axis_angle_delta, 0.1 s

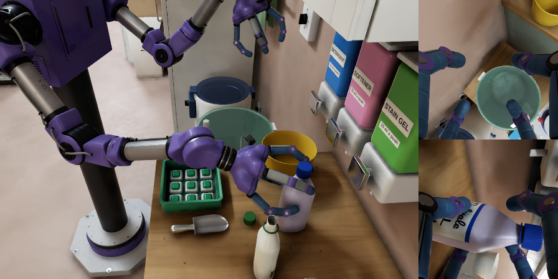R 914 -352 1048, 94 9 -34, 31 -68 67, 81, tips 0 -50 179, 51 0 179, 0 51 179, -52 0 179. L 735 170 1197, 50 -6 -87, 15 -98 16, 100, tips 0 60 179, 59 0 179, 0 -59 179, -59 0 179. Camera 858 -929 1622, -23 75 -62, 96 28 -1

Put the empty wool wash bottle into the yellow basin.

right position: 0.0 0.0 0.0; gripper: 7.6; thumb: 0.0 0.0 0.0; index: -0.5 0.0 0.0; middle: 0.0 -0.5 0.0; ring: 0.0 0.0 0.0
left position: 0.0 0.0 0.0; gripper: 9.9; thumb: 0.0 0.0 0.0; index: 0.0 0.0 0.0; middle: 0.0 0.0 0.0; ring: 0.0 0.0 0.0
